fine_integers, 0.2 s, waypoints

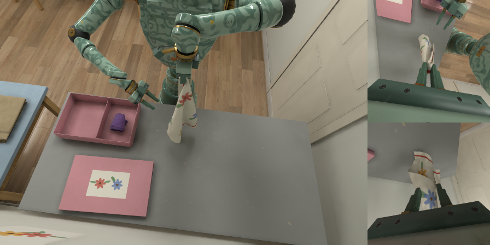R 388 -78 242, 20 80 -57, -97 25 1, 38. L 429 59 524, 0 -1 -100, -100 -3 0, 10. Base. Camera 881 88 1112, -43 -1 -90, -12 99 5
38816,-7849,24150,-13929,18054,7336,3821,42859,5899,52439,22510,-21879,132,1028,0,0,0

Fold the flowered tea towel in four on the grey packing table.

38834,-7817,24163,-13887,18148,7312,3821,42917,5896,52597,25594,-18045,127,501,-4,-6,11
